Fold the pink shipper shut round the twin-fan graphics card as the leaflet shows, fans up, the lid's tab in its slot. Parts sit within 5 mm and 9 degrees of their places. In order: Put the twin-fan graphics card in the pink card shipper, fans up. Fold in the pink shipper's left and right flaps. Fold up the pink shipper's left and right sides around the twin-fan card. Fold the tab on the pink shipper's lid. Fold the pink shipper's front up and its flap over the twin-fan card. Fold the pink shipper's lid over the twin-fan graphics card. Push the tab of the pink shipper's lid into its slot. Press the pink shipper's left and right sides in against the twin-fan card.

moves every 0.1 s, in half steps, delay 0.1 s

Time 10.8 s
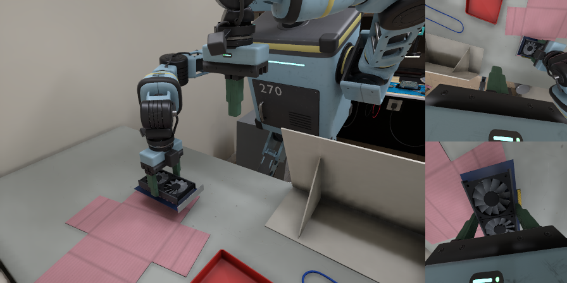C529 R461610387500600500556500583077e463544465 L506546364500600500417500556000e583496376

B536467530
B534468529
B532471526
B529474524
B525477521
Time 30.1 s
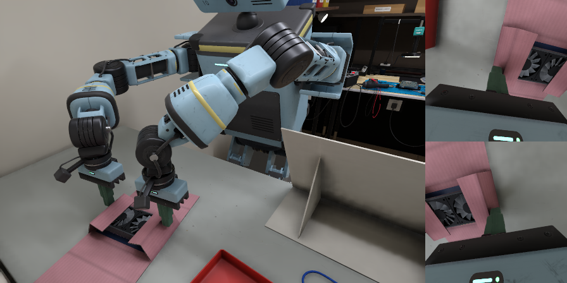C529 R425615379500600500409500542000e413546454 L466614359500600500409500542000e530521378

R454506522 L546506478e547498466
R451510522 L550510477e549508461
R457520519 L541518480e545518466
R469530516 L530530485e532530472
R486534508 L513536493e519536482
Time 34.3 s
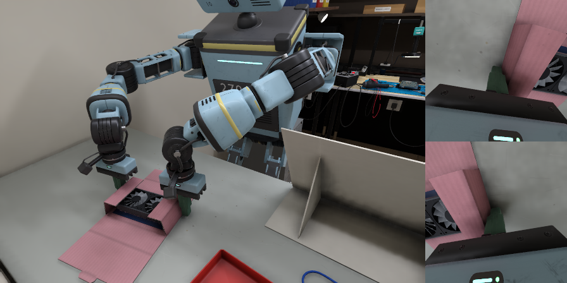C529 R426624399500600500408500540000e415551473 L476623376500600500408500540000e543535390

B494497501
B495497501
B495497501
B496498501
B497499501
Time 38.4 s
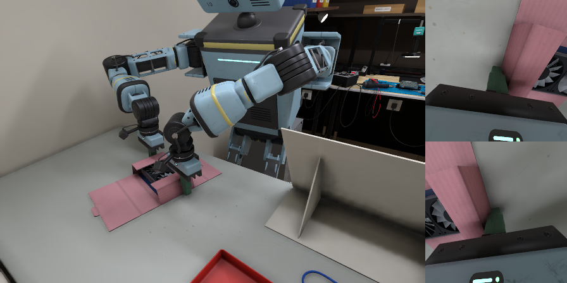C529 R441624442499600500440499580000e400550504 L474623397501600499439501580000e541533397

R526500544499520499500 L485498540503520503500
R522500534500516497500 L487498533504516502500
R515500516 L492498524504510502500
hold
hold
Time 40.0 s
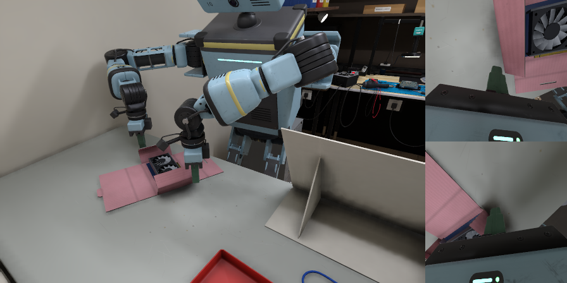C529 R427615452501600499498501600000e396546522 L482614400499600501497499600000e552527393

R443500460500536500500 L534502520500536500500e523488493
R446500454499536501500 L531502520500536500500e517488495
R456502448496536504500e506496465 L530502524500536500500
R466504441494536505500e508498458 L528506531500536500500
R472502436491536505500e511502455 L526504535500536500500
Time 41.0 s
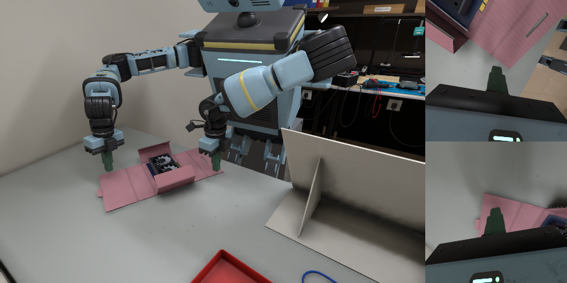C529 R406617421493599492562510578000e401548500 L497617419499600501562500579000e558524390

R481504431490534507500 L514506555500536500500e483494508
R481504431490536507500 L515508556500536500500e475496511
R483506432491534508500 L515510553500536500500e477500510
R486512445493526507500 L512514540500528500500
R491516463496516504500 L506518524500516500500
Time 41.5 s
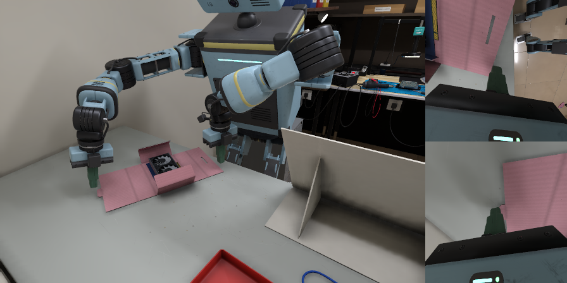C529 R401619402484598489583520552000e411551483 L501619434499600500585500553000e553524393

R495514483497508503500 L502514514501508499500
hold
hold
hold
R500500500
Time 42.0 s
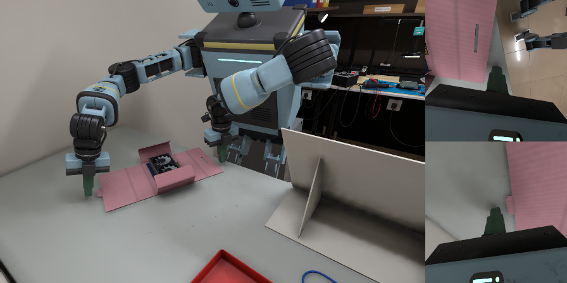C529 R400622397481597488587522545000e414552479 L502621437500600501589500546000e550525394

hold
hold
R501512507501500501500 L502512496
R501522513504500502500 L502522493499500501500
R498518510 L500516494
hold
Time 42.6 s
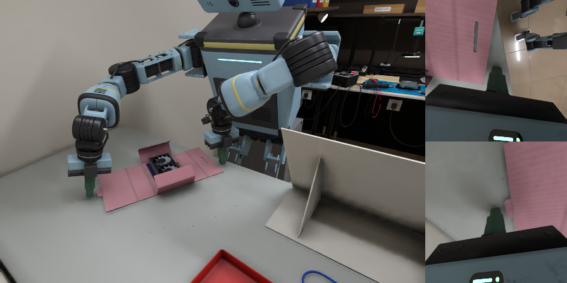C529 R400624398480597489586522545000e414553479 L502624437499600501589500546000e550527393

R499500501 L501504499
hold
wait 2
R500504500 L500506500
R500506500 L500510500
hold
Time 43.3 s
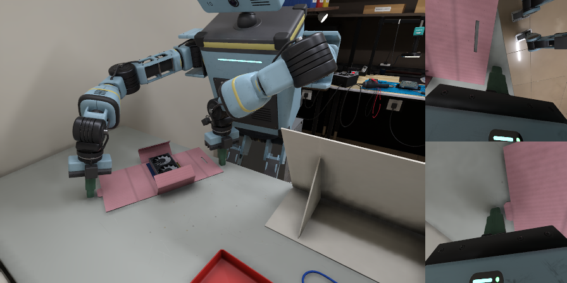C529 R400625399480597490586522545000e414554479 L502624436499600500589501546000e550527393

R501508499
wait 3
R508504503 L493506498
R517502507 L486502496
R521502508 L481502493
R519502510 L483502493
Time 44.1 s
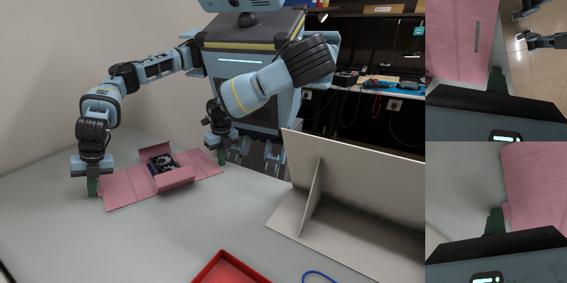C529 R402625399480597490586523545000e413553480 L501624436500600500589500546000e550527393

R515500508500500503500 L490502495500500500500
R515498505497500505500 L490502495
R514496504495500510500
R517494504494498511500
R520494504492498512500
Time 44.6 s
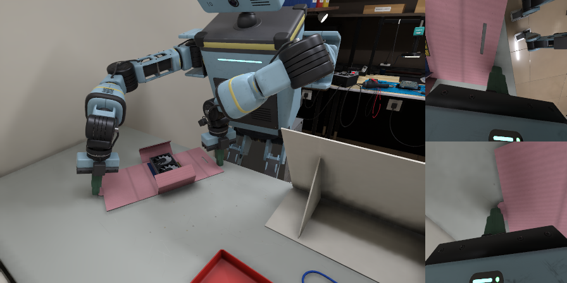C529 R403624401473595487585530544000e411552483 L500624436501600501589498546000e549528394

R522498504492498515500e494488505
R527500506492498515500
R524498506491498514500
R521504505495498507500
R515508502501500499500
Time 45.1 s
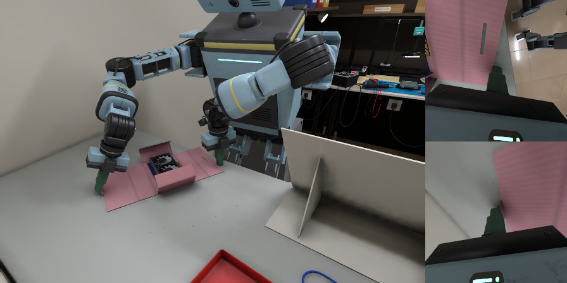C529 R406621402457588478578548540000e409550485 L500624436501600501589499546000e549528394

R511508501509500486500
R510508502513500475500
R513508502513500470500
R514508504515498468500
R514510504516498470500 L493502495
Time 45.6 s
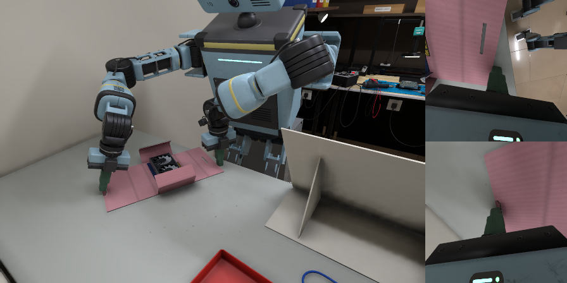C529 R409622403469594485583535543000e410550484 L500624436501600501589499546000e549528394

R510512505514500471500 L500502500
R507512505511500479500
R503508503506500489500
R501506501503500495500
R500504500
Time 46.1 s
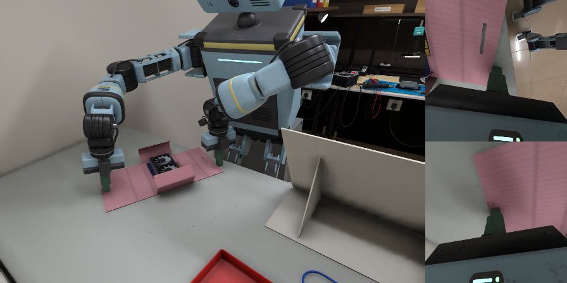C529 R411624404490599495588512546000e412552482 L499624435500600500589500546000e549528394

R496494498500500503500
R490484495497500508500
R482478492494500511500
R478482487494500511500
R479490473497500508500
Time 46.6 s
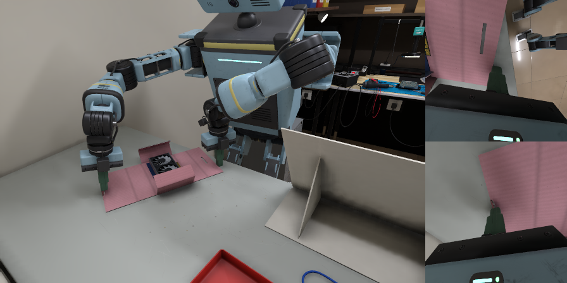C529 R409621403486599493587516546000e411551482 L499624435500600500589500546000e549528394

R485500460498500504500
R504512448500500500500
R521520446502500496500
R526520458502500493500
R521518473503500492500
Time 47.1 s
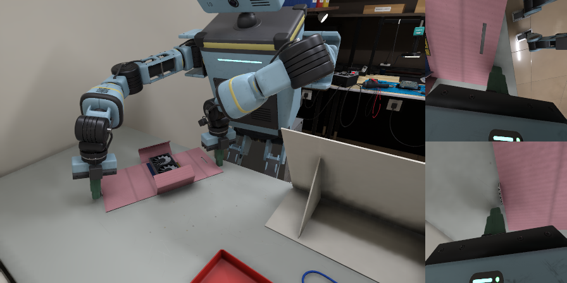C529 R408622392484598492587518546000e421553472 L499624435500600500589500546000e549528394

R513516491 L497504500
R511510501
R510504505 L496506498
R511504506
R510504505
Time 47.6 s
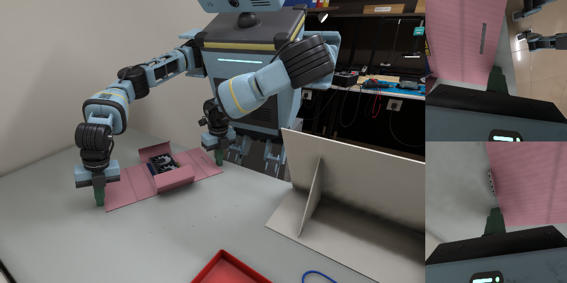C529 R412625389487599493588514546000e425555468 L499624435500600500589500546000e549528394

hold
hold
R507498502 L497500500
R507492502 L497496500
R507482502 L497488500500500500500
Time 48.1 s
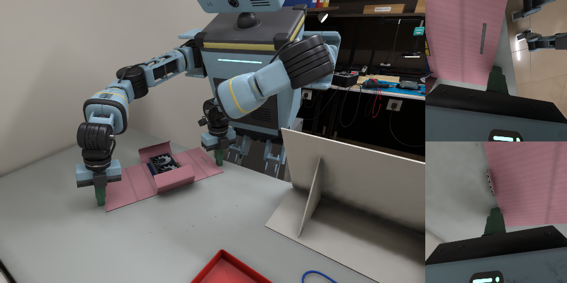C529 R413625389487599493588515546000e425554468 L499624435500600500589499546000e549528394

R507474505 L496478498501500499500e504480502
R508470506 L493474495501500499500
R510466505 L492472494500500497500
R512466505500500500500 L489470494502500496500
R517464507 L488468492503500495500
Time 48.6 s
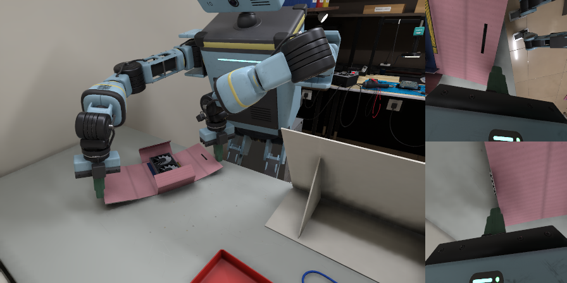C529 R413617390486599493588515546000e423550470 L499618435504600502589496546000e550525394

R517466507499500501500 L486470491503500495500
R517468507499500501500 L484472491
R518474508 L482474489
R517478507 L484478491
R512488505 L486488491
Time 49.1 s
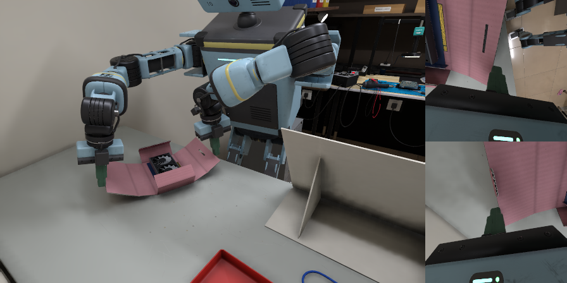C529 R416608391484598492587518545000e419545472 L497611434508600505588491546000e550522394

hold
hold
R506506500 L493502495
R499522499503498497500 L499514499
R492538494503498495500 L505528503497500505500e497506500
R488550492503500495500 L508536503497500508500e497508500
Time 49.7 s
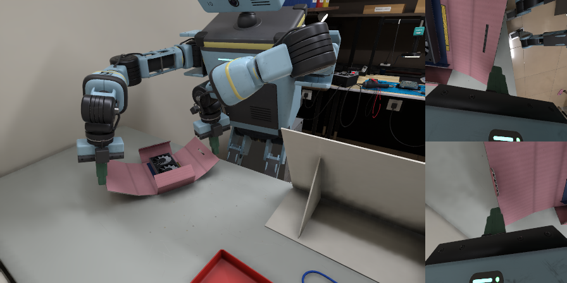C529 R416608391484598492587518545000e420545472 L497611434508600504588491546000e550522394

R486552491503500495500 L508538503495500510500e500508497
R488546492 L511536503494500511500
R488538492 L512532505495500510500
R489530494 L511524506497500505500
R492524497 L510518505
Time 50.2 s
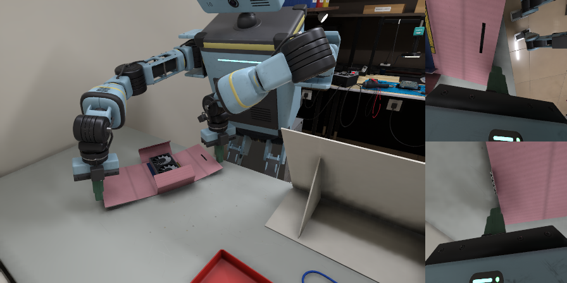C529 R412621389488599494588514546000e424552468 L500621436501600501589499546000e550525394

R496512498 L503508503
hold
L500500500
hold
hold
R500500503 L495504497
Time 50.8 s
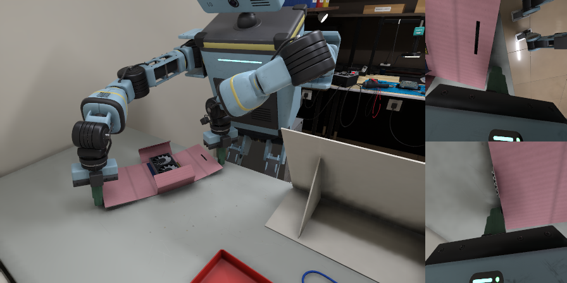C529 R411624389488599494588514546000e426554467 L501623436500600500589500546000e549526394

R501498504 L489508497
R507498507 L489506497503500497500
R511498506 L492500497505500493500
R508492506 L493490495505500490500
R508484503500500503500 L492482497505500490500
